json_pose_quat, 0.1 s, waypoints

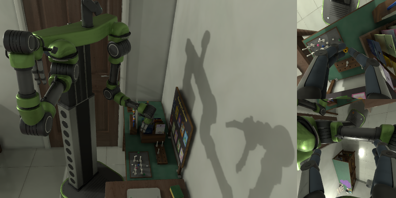R 188 -405 1668, -23 36 -90, 56 -71 -43, 126, tips 0 -75 146, 12 74 147, -12 74 147. L 315 258 927, -17 -15 -97, -18 98 -12, 5, tips 0 12 146, 12 -10 147, -12 -10 147. Base. Camera 1021 -940 2165, -42 71 -56, 83 55 9
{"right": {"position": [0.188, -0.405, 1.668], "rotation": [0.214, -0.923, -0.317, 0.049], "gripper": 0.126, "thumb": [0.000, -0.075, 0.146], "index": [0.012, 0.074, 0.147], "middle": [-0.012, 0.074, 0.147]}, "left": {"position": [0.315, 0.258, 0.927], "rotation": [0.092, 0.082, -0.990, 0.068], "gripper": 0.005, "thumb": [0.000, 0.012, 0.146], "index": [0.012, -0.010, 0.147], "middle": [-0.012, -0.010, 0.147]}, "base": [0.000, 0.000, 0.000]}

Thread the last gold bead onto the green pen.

{"right": {"position": [0.188, -0.404, 1.668], "rotation": [0.212, -0.922, -0.319, 0.050]}, "left": {"position": [0.289, 0.341, 0.946], "rotation": [0.067, 0.234, -0.967, 0.072], "gripper": 0.000, "thumb": [0.000, 0.010, 0.145], "index": [0.012, -0.009, 0.147], "middle": [-0.012, -0.009, 0.147]}}
